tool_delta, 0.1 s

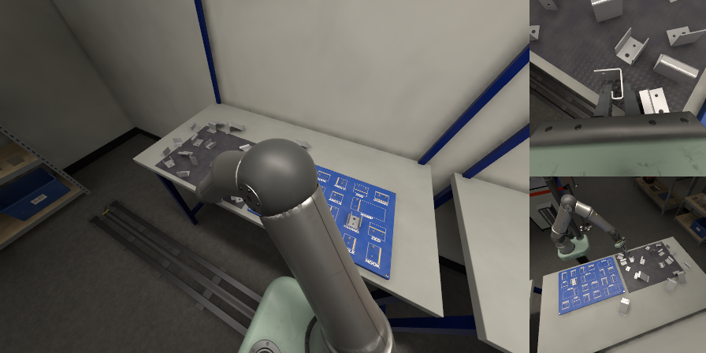R -188 618 441, -8 80 60, 99 0 14, 15. Base. Camera 660, 0 77 64, 100 0 0

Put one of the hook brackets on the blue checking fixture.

R503500495500499501492
